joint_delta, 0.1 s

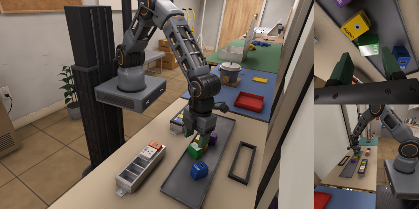R joints 31 38 95 0 47 -93, 480 -256 80, 0 0 -100, 88 -48 0, 54. Torso joints 481. Base. Camera 567 -760 481, -37 79 -49, 90 44 2

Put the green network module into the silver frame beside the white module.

R496513491500496514500 B500500500
